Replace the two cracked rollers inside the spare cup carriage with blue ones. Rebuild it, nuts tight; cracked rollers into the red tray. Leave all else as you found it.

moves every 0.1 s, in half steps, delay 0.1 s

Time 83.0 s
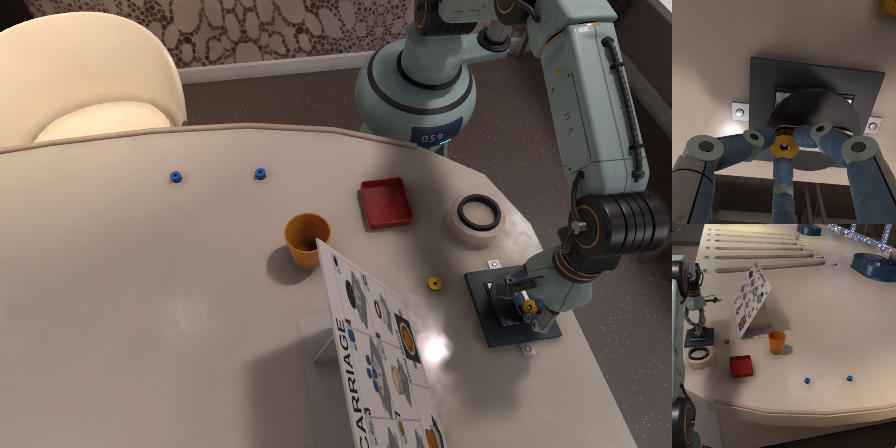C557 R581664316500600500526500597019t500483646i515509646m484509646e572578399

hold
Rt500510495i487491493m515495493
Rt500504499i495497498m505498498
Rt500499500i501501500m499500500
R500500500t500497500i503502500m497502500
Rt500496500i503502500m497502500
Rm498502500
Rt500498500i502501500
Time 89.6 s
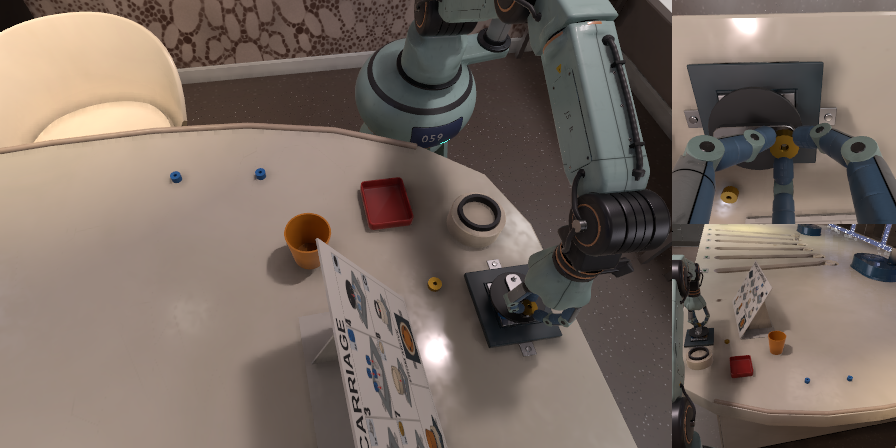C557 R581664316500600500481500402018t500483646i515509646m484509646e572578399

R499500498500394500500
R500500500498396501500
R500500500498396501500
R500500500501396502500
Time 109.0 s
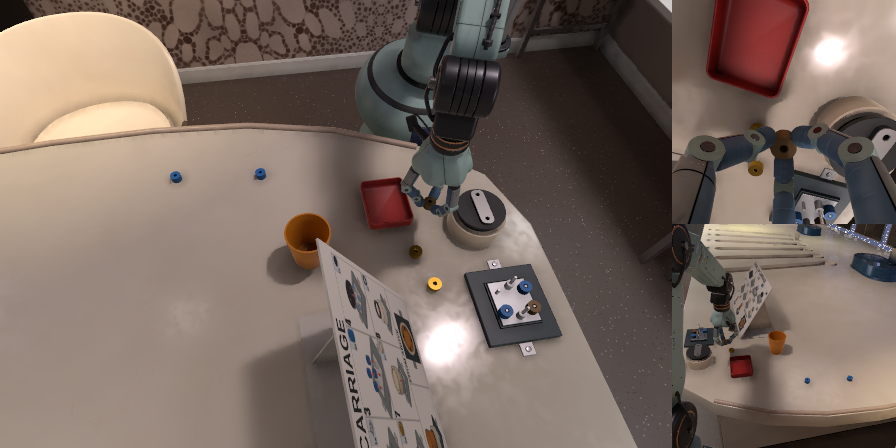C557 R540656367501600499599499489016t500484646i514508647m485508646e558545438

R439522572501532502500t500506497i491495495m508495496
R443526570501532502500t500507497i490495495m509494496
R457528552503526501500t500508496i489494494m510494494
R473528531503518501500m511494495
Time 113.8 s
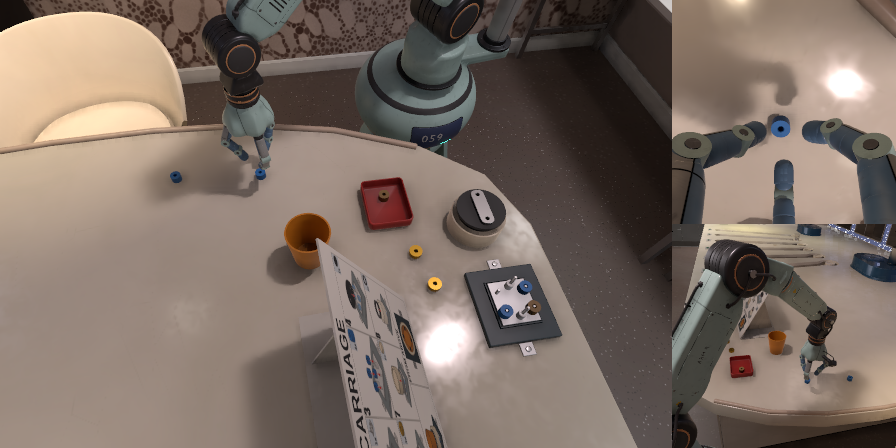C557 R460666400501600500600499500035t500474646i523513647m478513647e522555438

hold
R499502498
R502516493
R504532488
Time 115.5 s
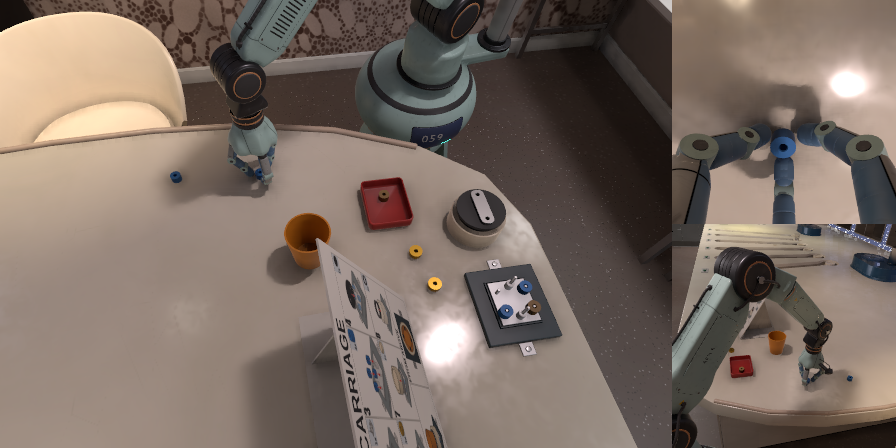C557 R461677398500600500600500500023t500480647i517510647m483509647e518560434

Rt500506500i496498500m505498500
Ri495498500m505498500
Rt500502499i497499499m503498499
Rt500504497i493496496m507495496
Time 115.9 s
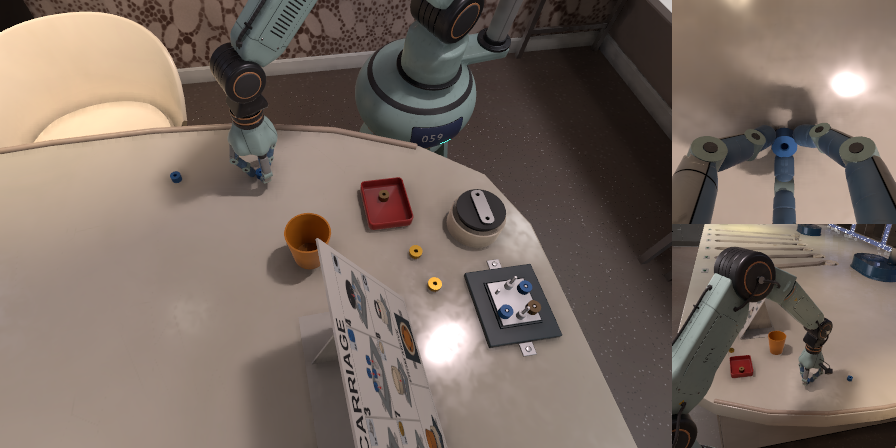C557 R461677398500600500600500500018t500483648i515509648m486509648e518559434

Rt500508495i489493493m511493493
hold
hold
hold
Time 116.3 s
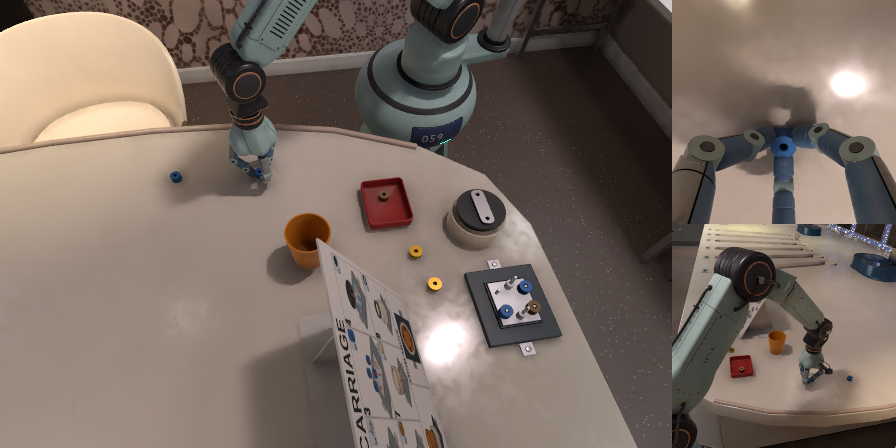C557 R461677398500600500600500500016t500483646i514508646m486507646e518560434

R505476496500498500500
R514452491500496500500
R538442477500492500500
R565444461500490500500
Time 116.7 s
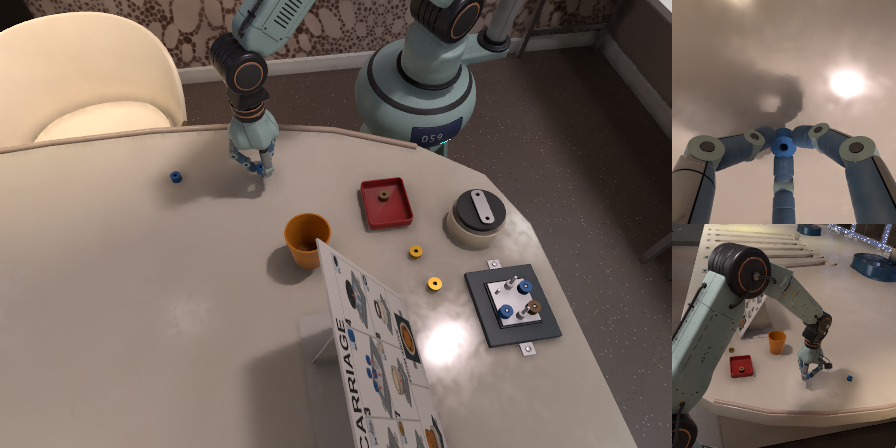C557 R464668395500600500600500504016t500483646i514508646m486507646e523556436

R582454450500488500500
R587464447500488500500
R589472446499488498500
R591478445499488498500
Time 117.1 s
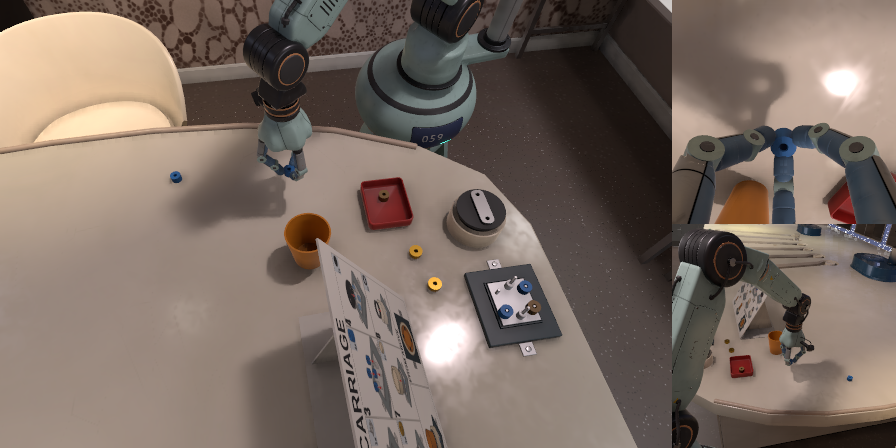C557 R483660384500600500599501513016t500483646i514508646m487507646e536550436

R591482445499488498500
R592482443499488498500
R592484443499488498500
R592488443499488498500
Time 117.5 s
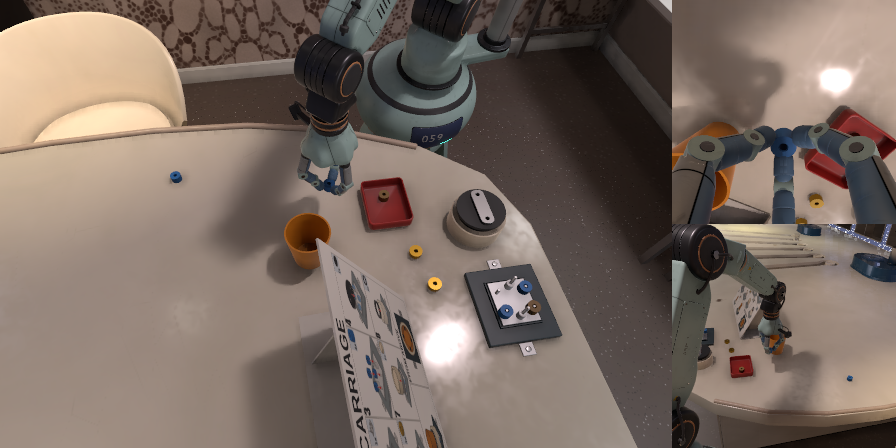C557 R501656373500600500598500521016t500483646i514508646m487507646e542549434

R591490445499488498500
R591492445499488498500
R591494445499488498500
R591496445499488498500
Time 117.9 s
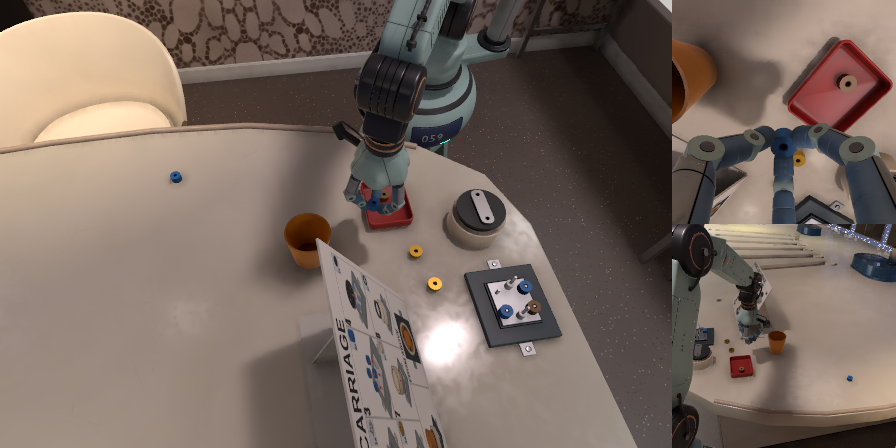C557 R523654358500600500595500531016t500483646i514508646m487507646e551550430

R592496443500488500500
R592498443500488500500
R592500444499488498500
R592502444499488498500
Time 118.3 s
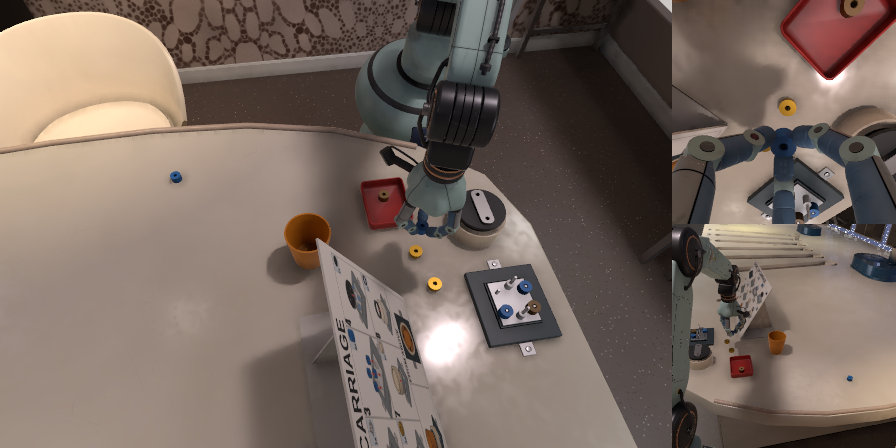C557 R544653345499600500592500539016t500483646i514508646m487507646e558554423

R590506443499488498500
R591510445499488498500
R589516446499488498500
R584524450497488499500
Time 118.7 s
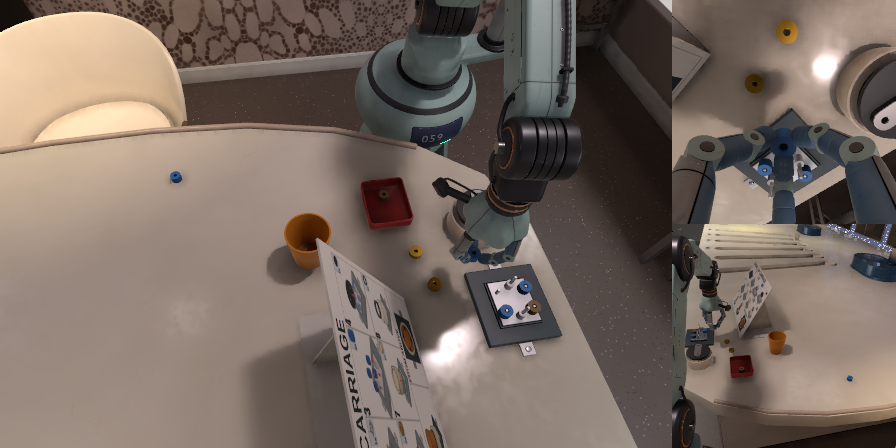C557 R563656333500600501588500548016t500483646i514508646m487507646e565561413

R561534463497492499500
R535540479499494498500
R514540491
R504534499
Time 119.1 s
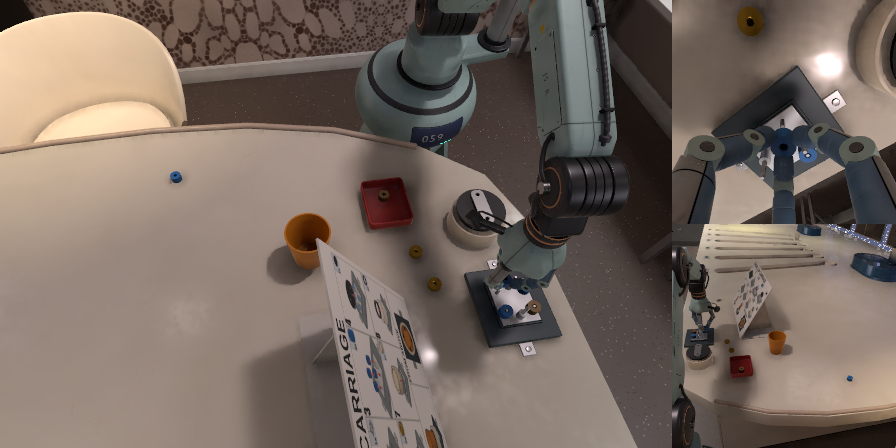C557 R573664327500600500585500552016t500483646i514508646m487507646e569568407

R500518500
hold
hold
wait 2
R500512500
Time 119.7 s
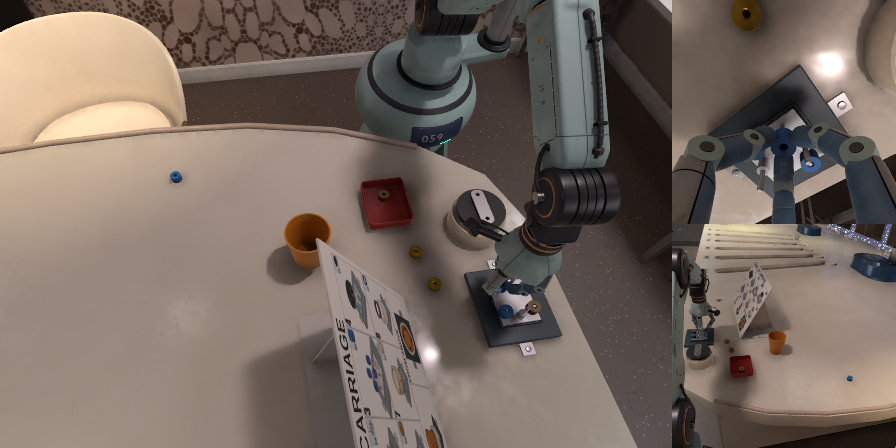C557 R573666327500600500585500552016t500483646i514508646m487507646e568568406

R500524500
R500524500
R499516498
R499514498
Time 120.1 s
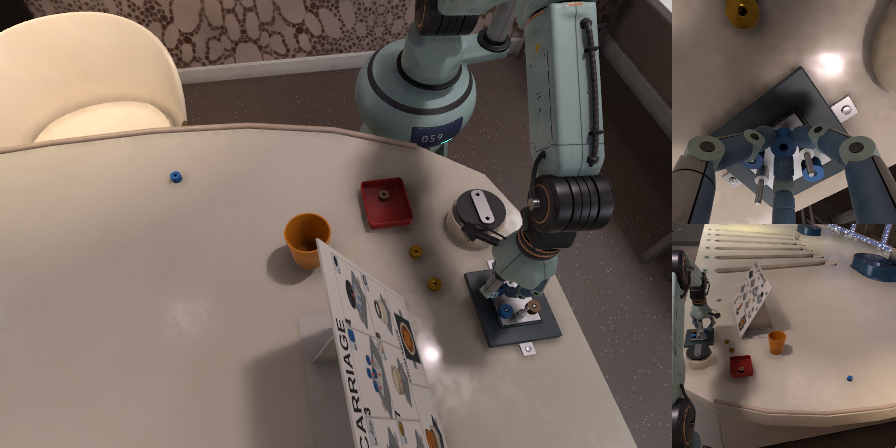C557 R573670327500600500585500552016t500483646i514508646m487507646e569570405

R500512500
hold
Ri489495495m510493494
hold
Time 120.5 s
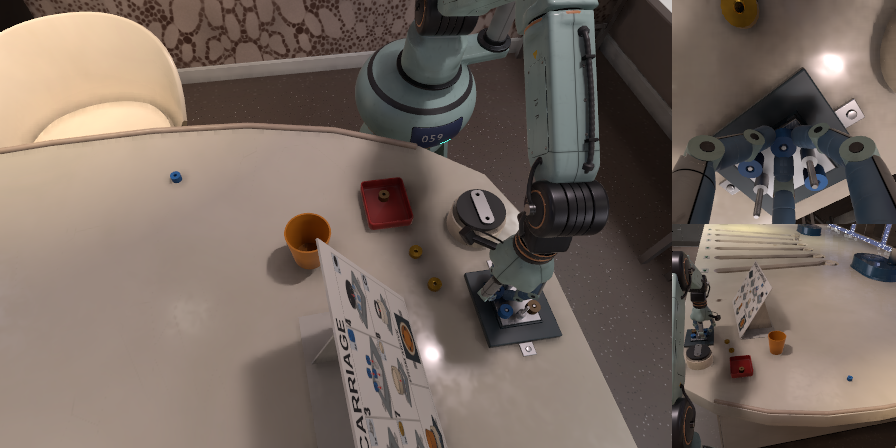C557 R573672327500600500585500552016t500483646i514508646m487507646e569571404

hold
Rt500504498i495498497m505497497
Rt500501500i500499500m501500500
Rt500498500i502501500m498501500
Rt500496500i504502500m497502500
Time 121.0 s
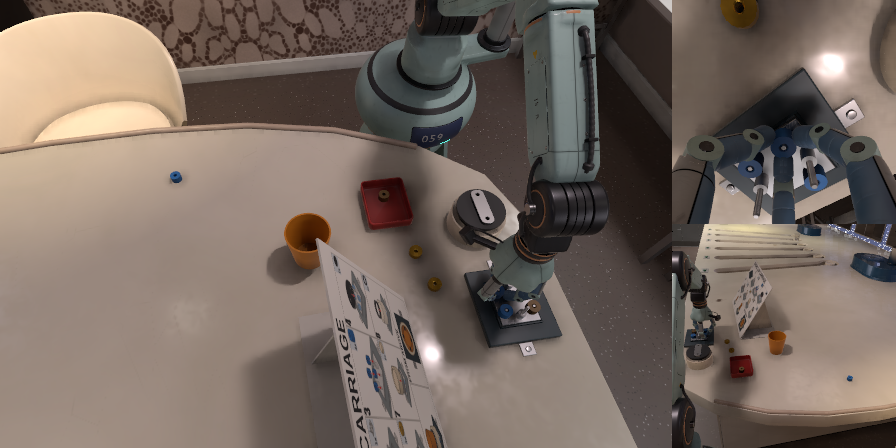C557 R573672327500600500585500552019t500482647i515508646m485508647e569570404

Rt500494500i505503500m494504500
hold
Rt500498500
Rm499501500
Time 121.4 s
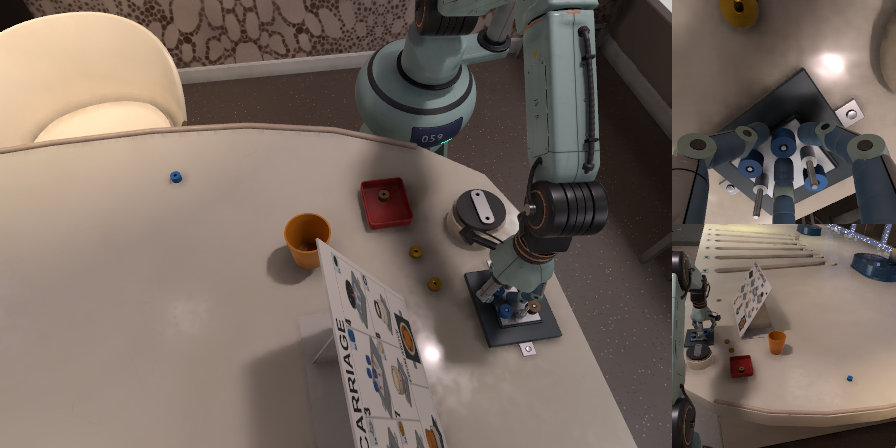C557 R573672327500600500585500552031t500477647i520511646m480512647e569571404

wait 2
R500480500
R500460500
R500452500
R500456500500502500500t500497500i502502500m498501500
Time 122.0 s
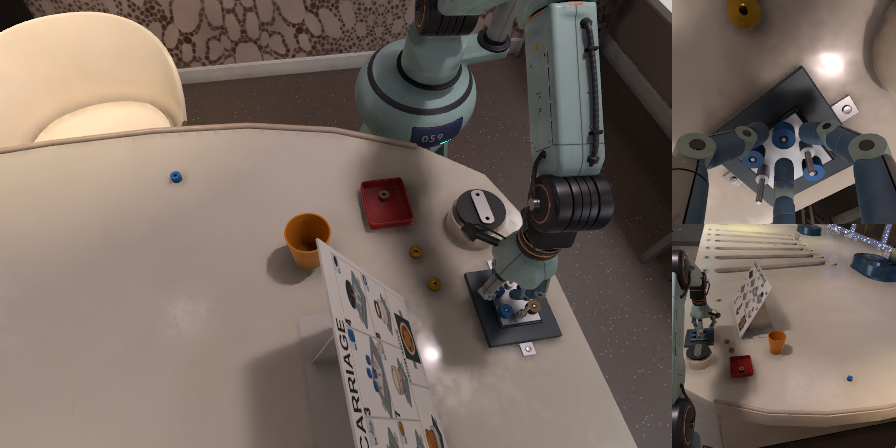C557 R573666327500600500585500552031t500477647i520511646m480512647e568568407

R506466498500514500500
R509478495500526500500t500498500
R512488493500532500500
R516494492502536499500
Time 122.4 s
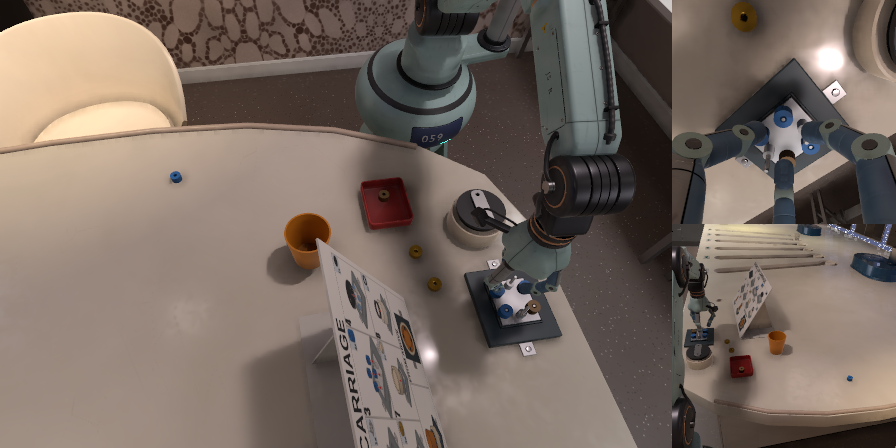C557 R574660326500600499592500540035t500474647i522513646m478513647e569567408

R518496491500536500500
R517498489500536500500
R520498490500536500500
R518500491500536500500
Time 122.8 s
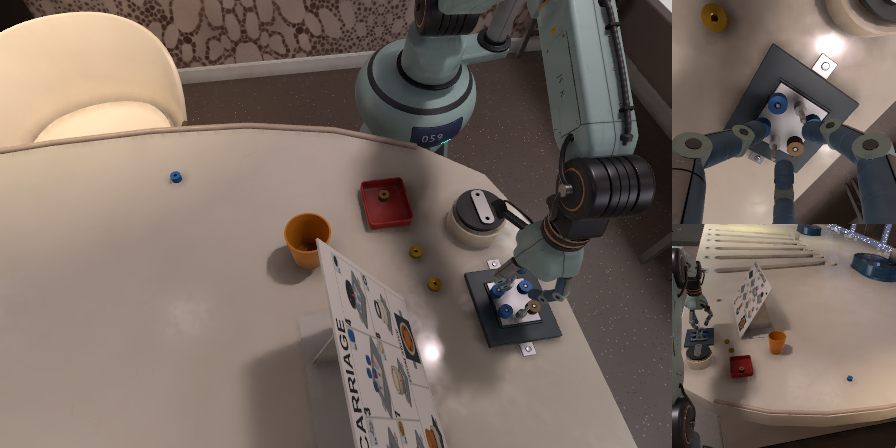C557 R577659324500600500599500517036t500474647i522513647m478513647e570568406

R517502489500536500500
R517502489500536500500
R518502491500534500500
R518504491500534500500
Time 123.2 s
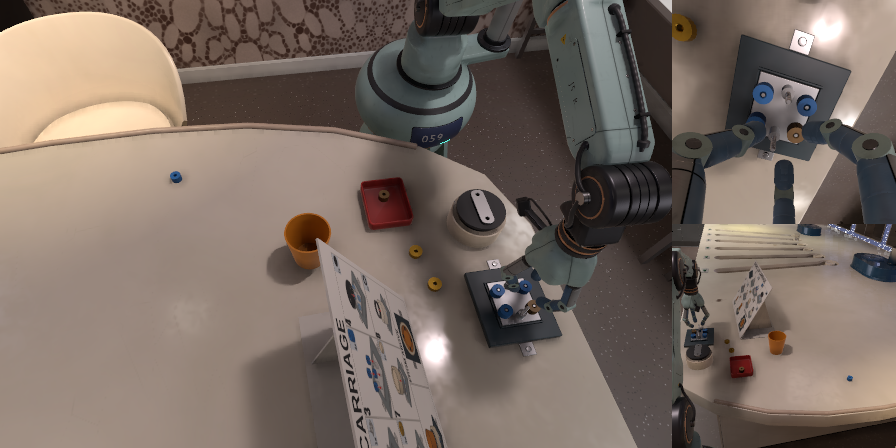C557 R581659322500600500599500489036t500474647i522513647m478513647e572571405

R518506491499536498500
R516506492499536498500
R511512494500530500500
R507522495500522500500
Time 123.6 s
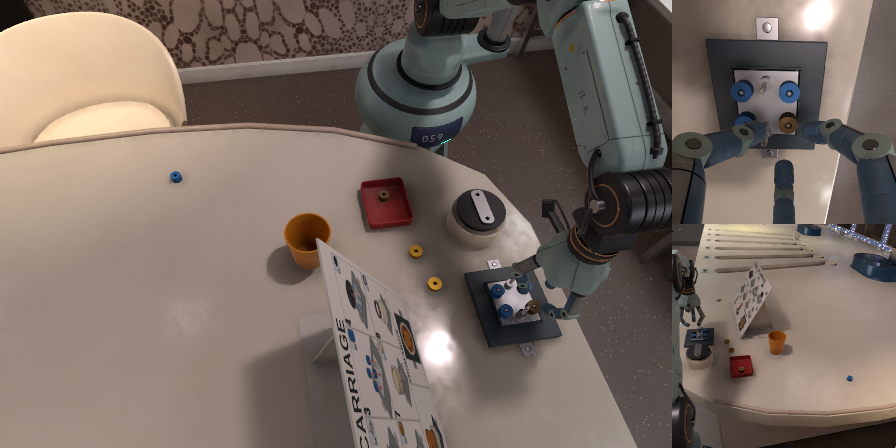C557 R585660320500600500592500460036t500474647i522513647m478513647e574574403

R503538497500512500500
R502548499
R500544500
R500530500
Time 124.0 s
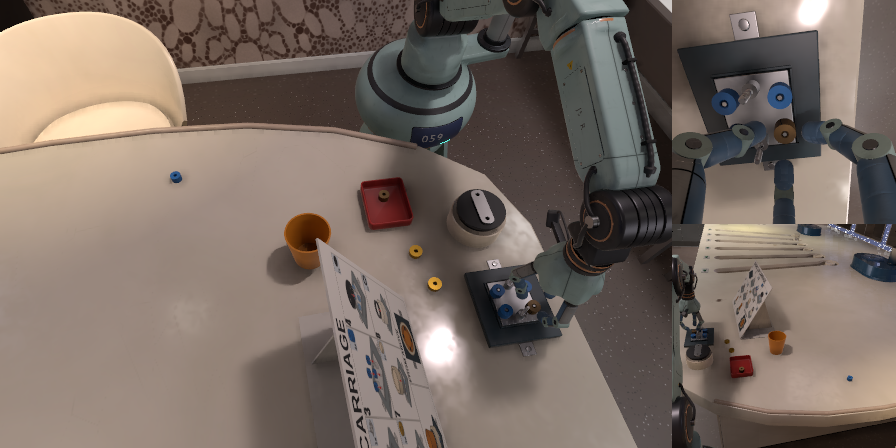C557 R586669319500600500588500453036t500474647i522513647m478513647e575577400

R500516500
hold
hold
Rt500505500i496497500m504497500
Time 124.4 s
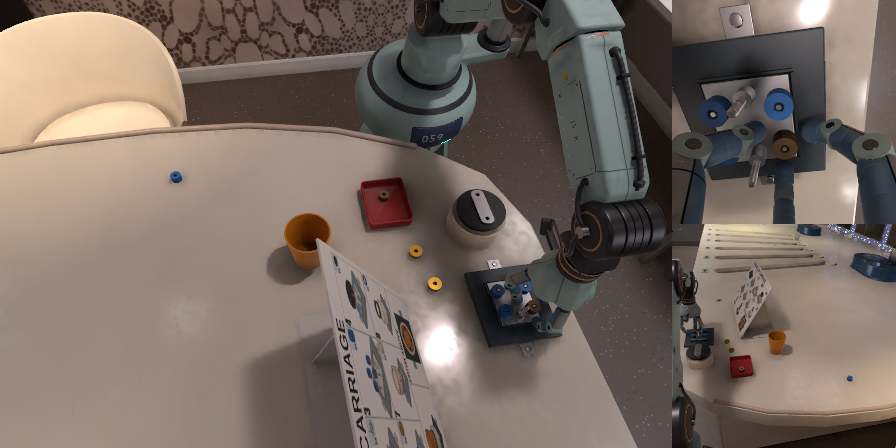C557 R586672319500600500588500453036t500474647i522513647m478513647e575578400

hold
Rt500505500i496497500m504497500
Rt500505500i496498500m505498500
Rt500505500i496498500m505498500
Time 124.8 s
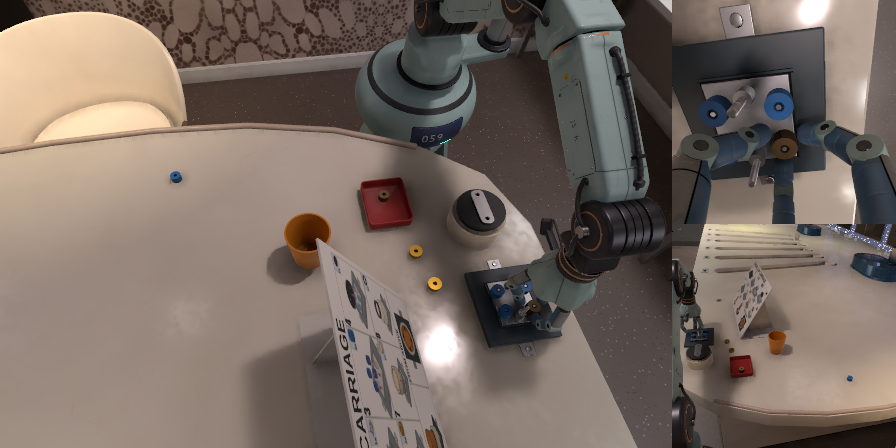C557 R586672319500600500588500453024t500480647i518510647m482510647e575578400

Rt500505500i496498500m505498500
Rt500505500i496498500m505497500
Rt500501499i498499499m502498499
Rt500504497i494496496m506496496
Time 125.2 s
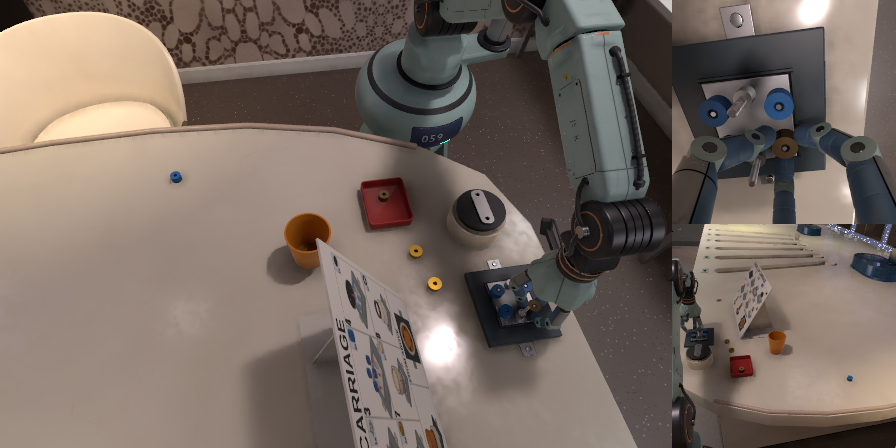C557 R586672319500600500588500453018t500484647i516509647m485509648e575578400

Rt500507496i490494494m510494494
Rt500509496i489494494m512493493
Rm511494494
Ri490495495
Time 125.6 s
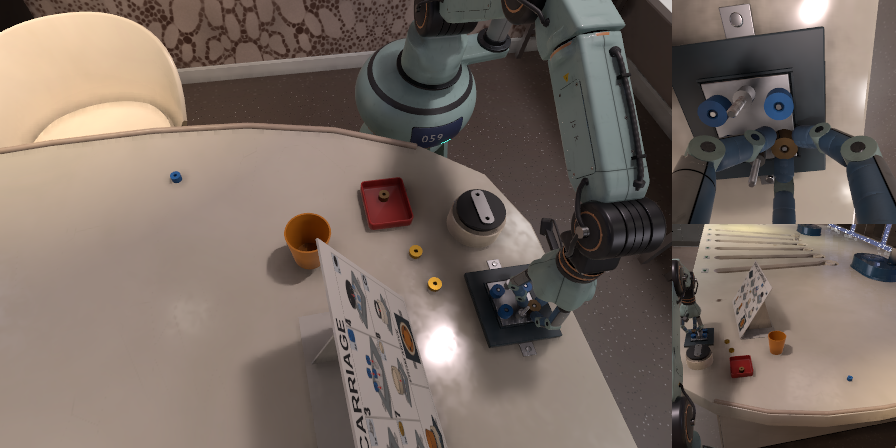C557 R586672319500600500588500453016t500484646i515508646m486508646e575578400

hold
hold
R500478500
R500458500
R501448502
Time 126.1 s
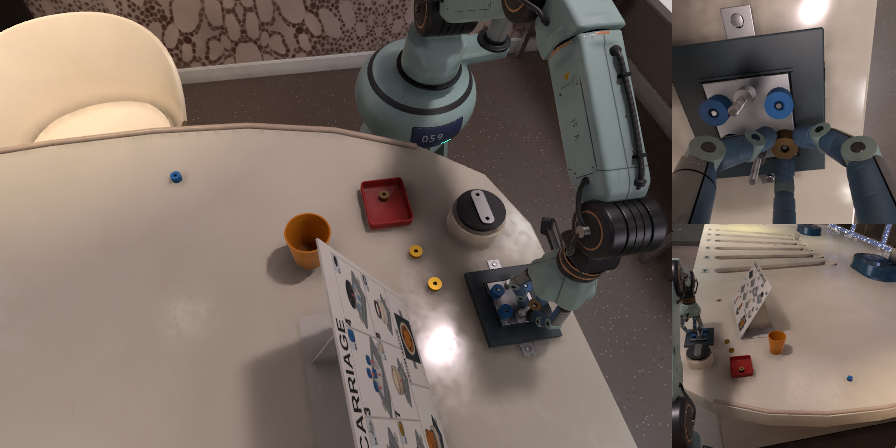C557 R586669319500600500588500453016t500484646i515508646m486508646e575576401

R498448505
R481448518
R459450534500498500500
R439464555500496500500
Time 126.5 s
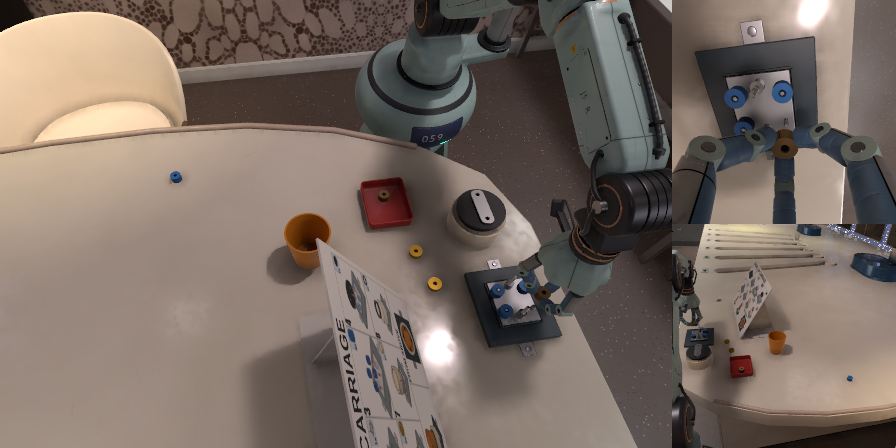C557 R583657322500600499588500453016t500484646i515508646m486508646e572568407

R427478568502496499500
R422488572502496499500
R422496572501496502500
R421500574501496502500
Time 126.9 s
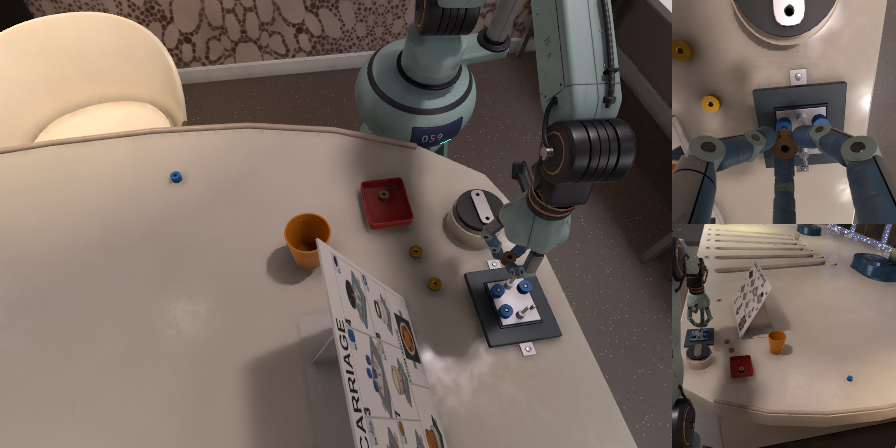C557 R570653335501600499590499456016t500484646i515508646m486508646e567559416

R421504574503496501500
R422508572503494501500m510493494
R420512572
R422516572500496500500
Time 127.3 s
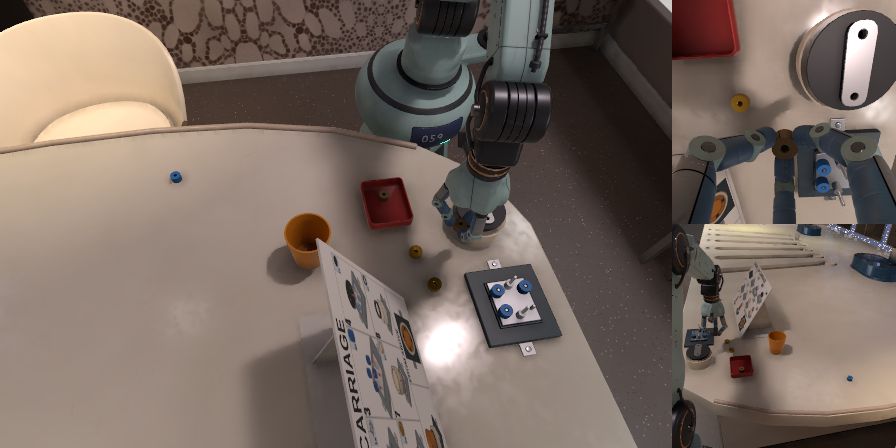C557 R550654354500600500591499459016t500484646i515508646m486508646e560549430

R422518572500496500500
R426522570501496502500
R429528567503496501500
R446532550503496501500
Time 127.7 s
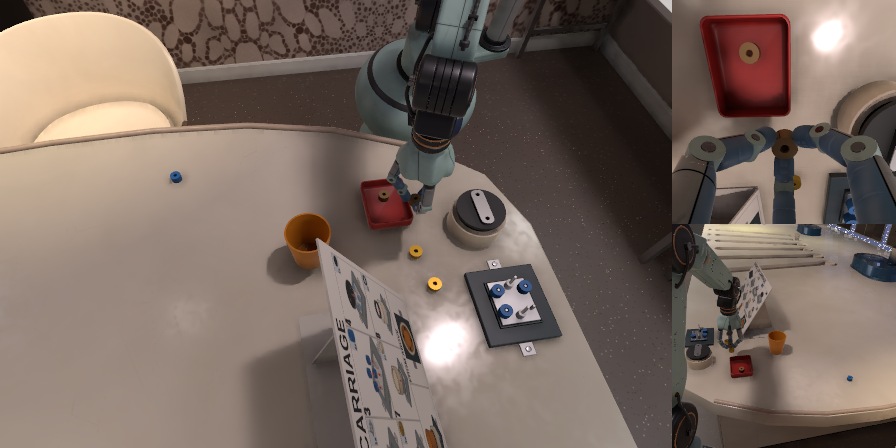C557 R534659370501600499593499462016t500484646i515508646m486508646e555546437

R463532533
R482520515
hold
hold
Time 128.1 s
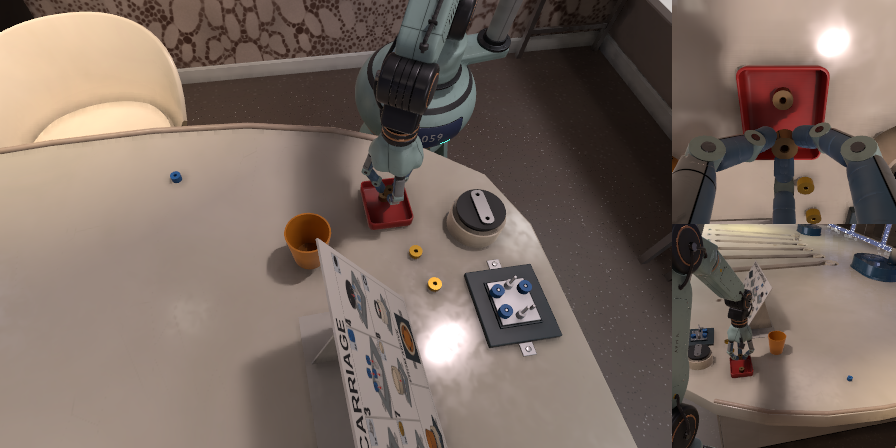C557 R527664376501600500593499463016t500484646i515508646m486508646e553546437

hold
R502518499
R502536499
R502540499
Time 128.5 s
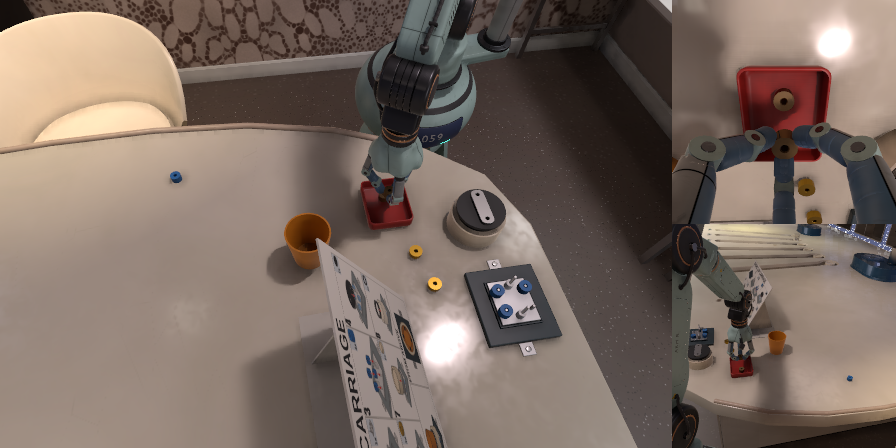C557 R527667376500600500593500463016t500484646i515508646m486508646e553547435

R499534498
R500526500
R500520500
R500516500
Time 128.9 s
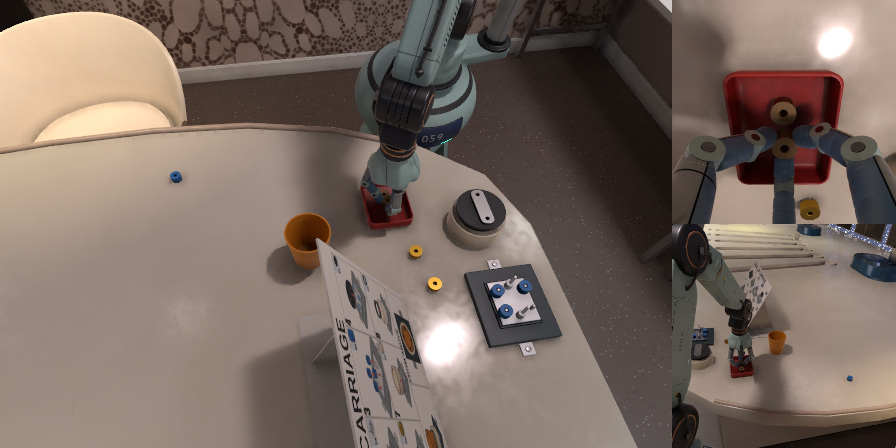C557 R527674376500600500593500463016t500484646i515508646m486508646e552549432

R500512500
R500506500
Rt500506497i492496496m507495496
Rt500502499i497499499m502498499
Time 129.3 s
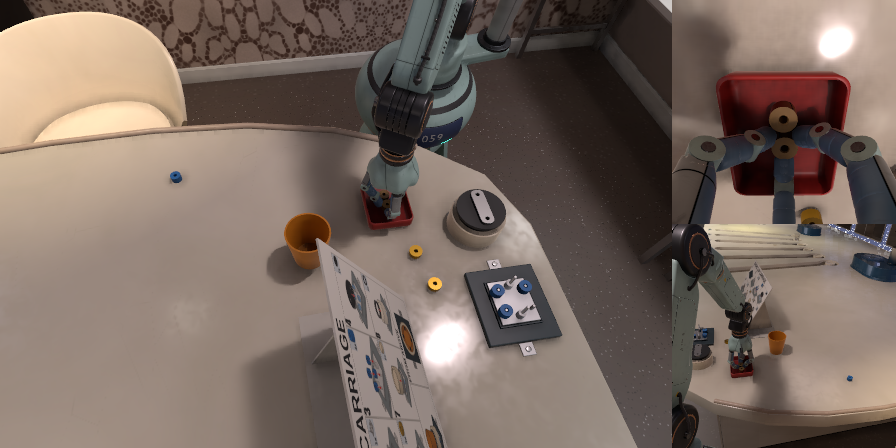C557 R527676376500600500593500463016t500484646i515508646m486508646e551550430

Rt500499500i501501500m499500500
R500500500t500497500i503502500m498502500
Rt500497500i503502500m497502500
hold
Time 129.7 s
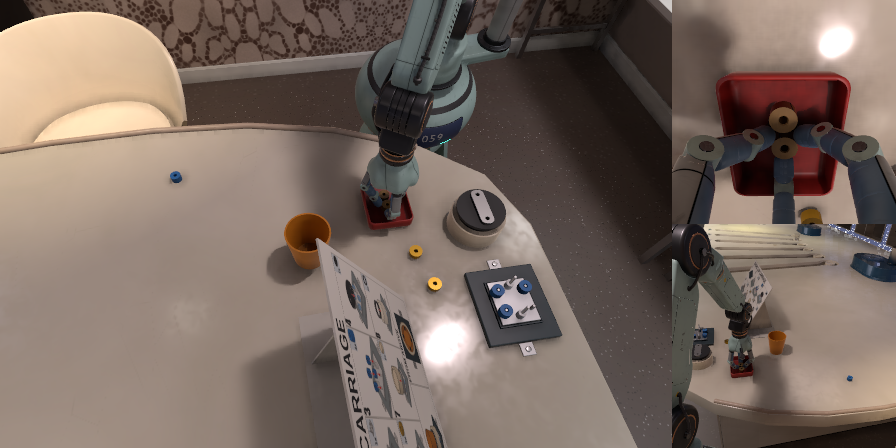C557 R527676376500600500593500463020t500482646i516509646m485509646e551550430

Rt500498500m498501500
Rt500498500
Rm499501500
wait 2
R500480500m499500500
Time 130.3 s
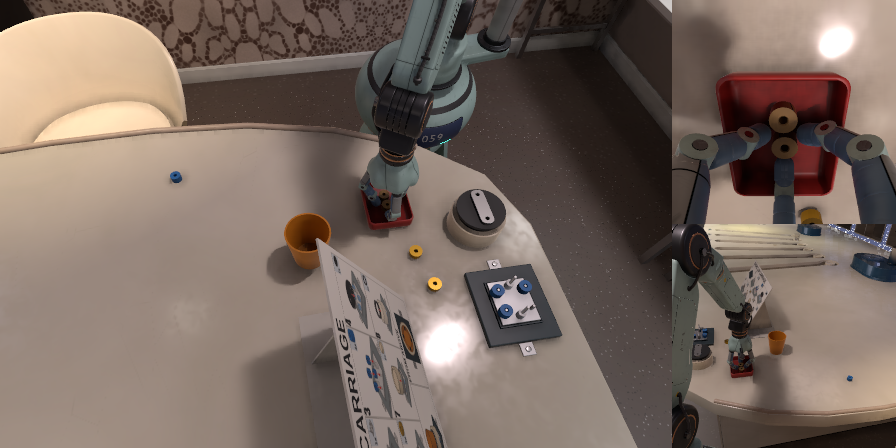C557 R527676376500600500593500463026t500479646i518511646m482511646e551550430

R498458501
R482446504
R462444508t500495500i504502500m496502500
R436452511500502500500
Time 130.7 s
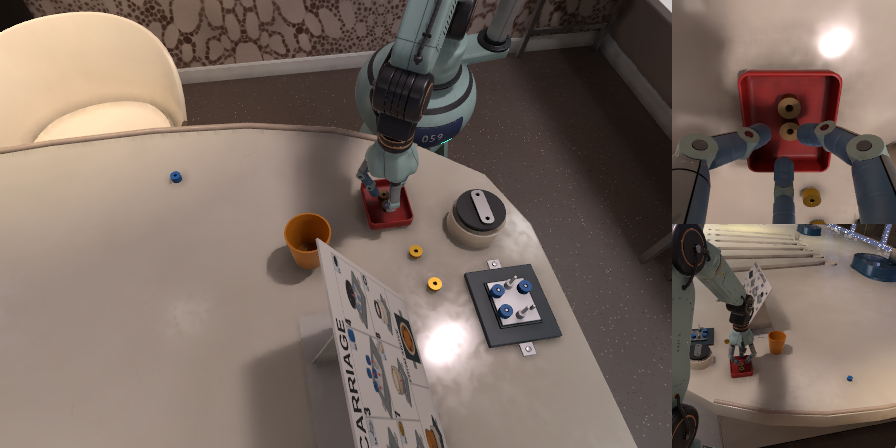C557 R525667376500600500593500463027t500478646i519511646m481511646e552547435

R412462516
R400474518
R396482517501502502500
R394488518
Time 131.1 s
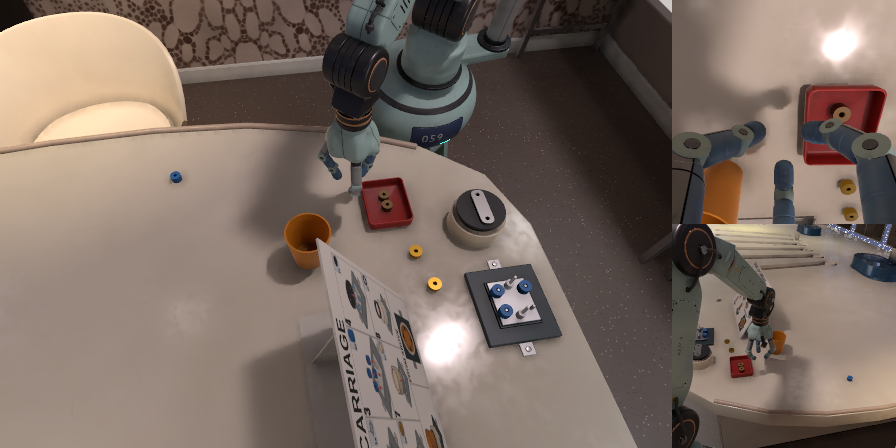C557 R505659380501600499593499462036t500474646i522513646m478513646e547546438

R394490520501502502500
R396494519
R394496518501502502500
R396500517
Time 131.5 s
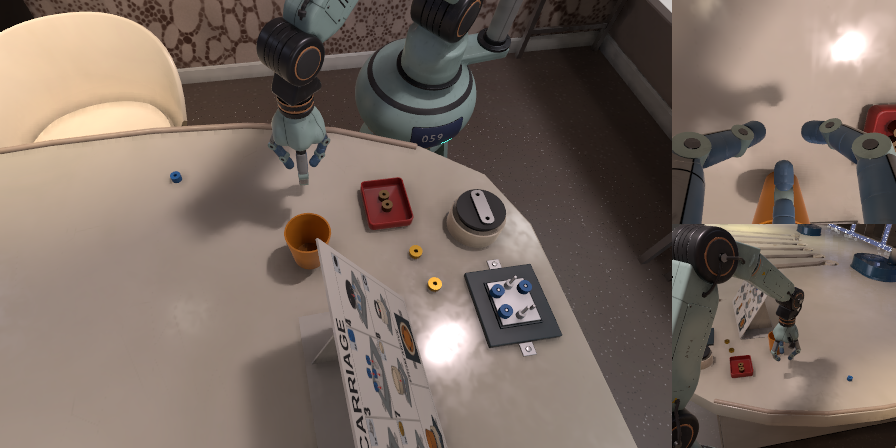C557 R479657385501600500592499461036t500474646i522513646m477513646e534551436

R396500517
R396502519501502502500
R396504519
R394506518
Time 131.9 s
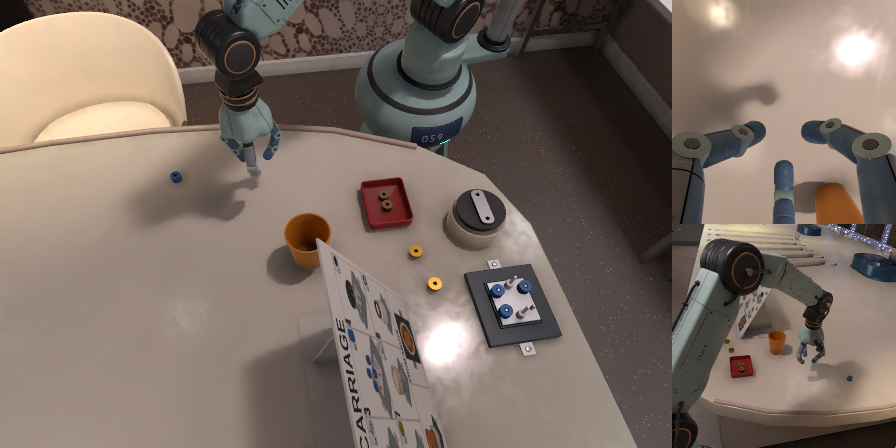C557 R456657390501600500592500460036t500474646i522513646m477513646e520558435

R394508518498502501500
R394512520
R398514519501502502500
R400518518
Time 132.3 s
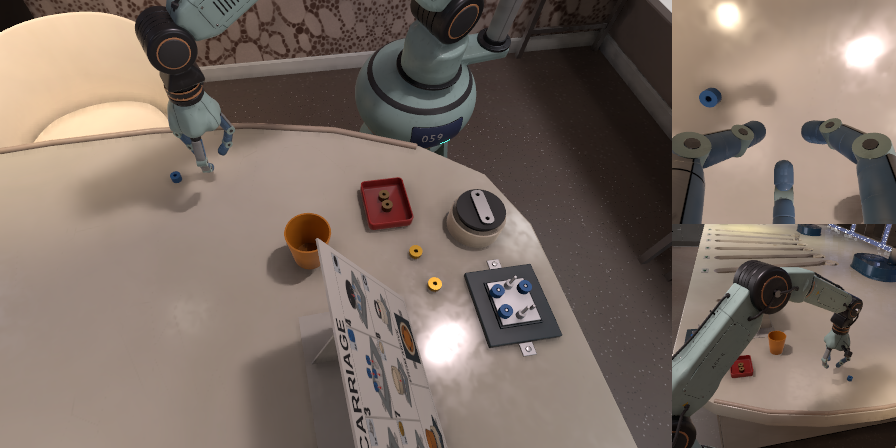C557 R436659394501600500591499459036t500474646i522513646m477513646e508566434

R404522516499502503500
R422528514
R446530509
R474518503
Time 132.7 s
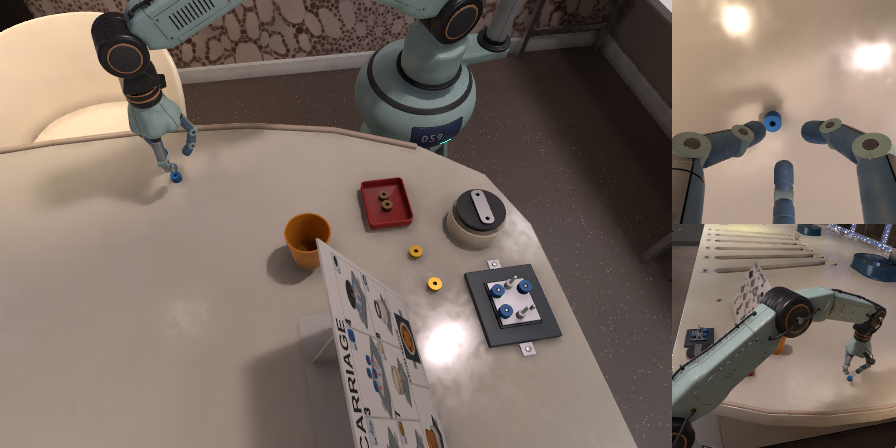C557 R416665398501600500591499458036t500474646i522513646m477513646e492584435

hold
hold
hold
R502516493
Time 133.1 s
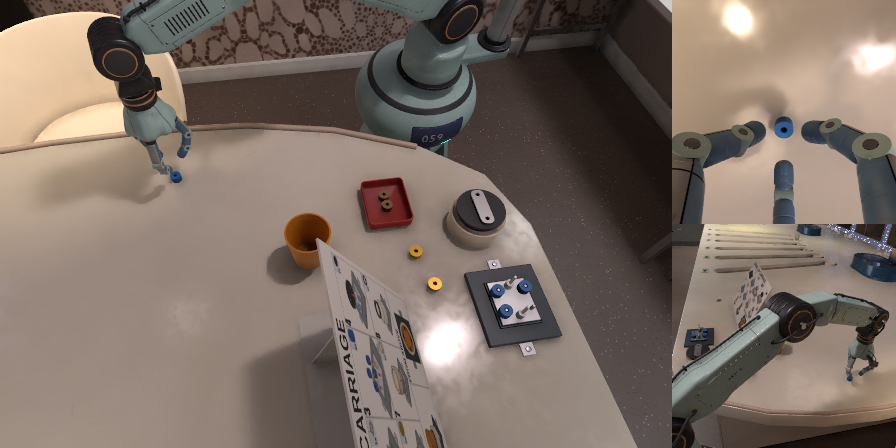C557 R415666398500600499591500458036t500474646i522513646m477513646e492585435

R501532487
R502540489
R500538496
R500532500
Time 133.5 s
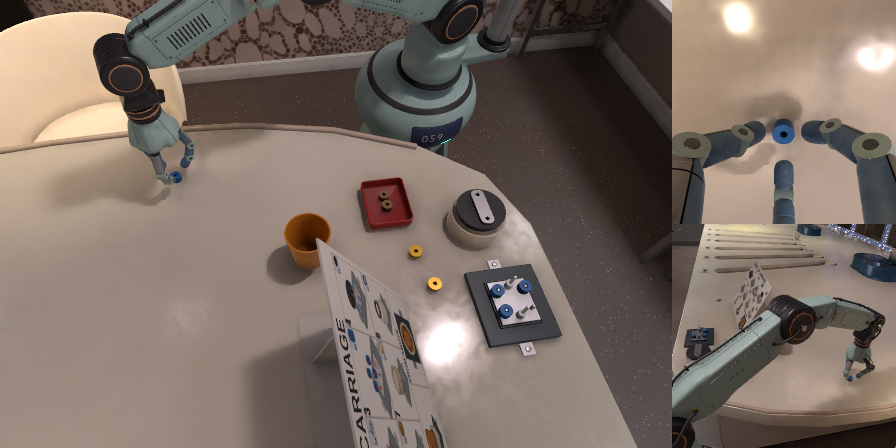C557 R415673396500600500591500458036t500474646i522513646m477513646e491587433

R500522500
R500512500
hold
hold
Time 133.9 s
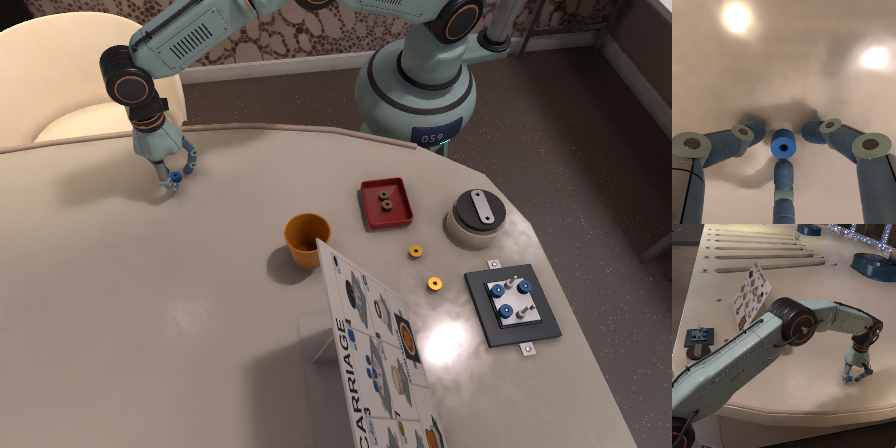C557 R415677396500600499591500458036t500474646i522513646m477513646e490589433

Rt500504500i496498500m504498500
hold
Rt500504500m504498500
Rt500504500i496498500m504498500
Rt500504500i496498500m504498500
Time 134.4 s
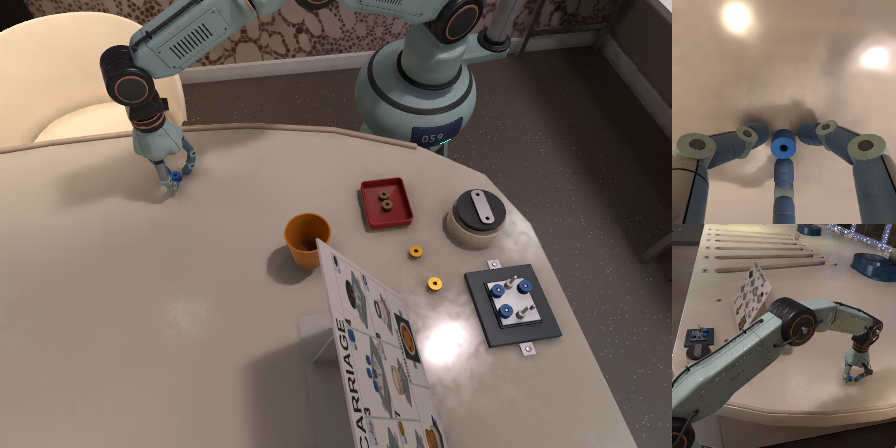C557 R415677396500600499591500458028t500478646i519511646m481511646e490589433

Rt500504500i496498500m504498500
Rt500504500i496498500m504498500
Rt500504500i496498500m504497500
Rt500501500i499499499m502499499
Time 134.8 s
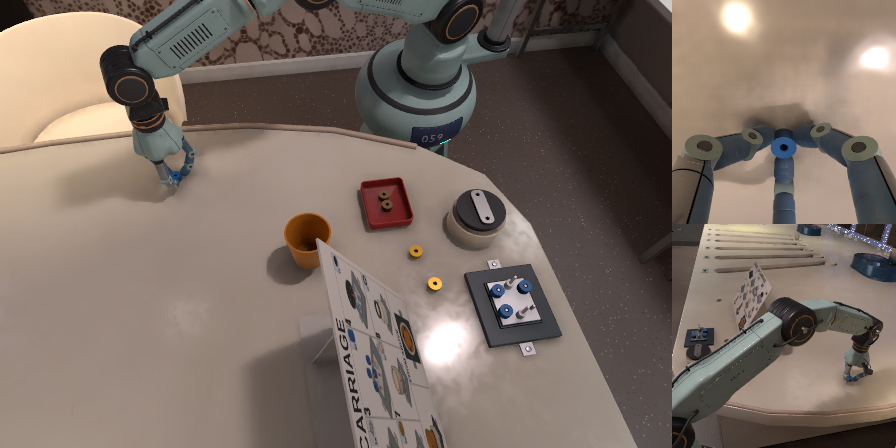C557 R415677396500600499591500458019t500482647i515509647m485509647e490589433

Rt500503498i495497497m506497497
Rt500507496i491494494m510494494
Rt500508496i489494494m511494494
Ri490494495
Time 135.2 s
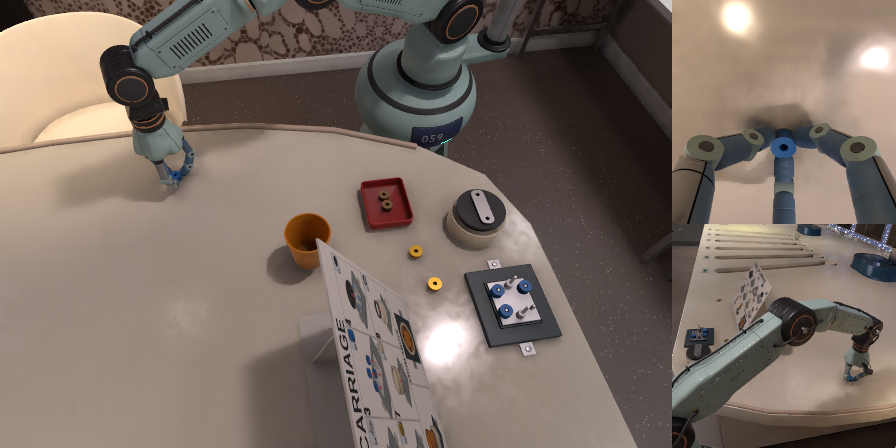C557 R415677396500600499591500458017t500483646i514508646m486508646e490589433

hold
hold
R506478500
R516456498
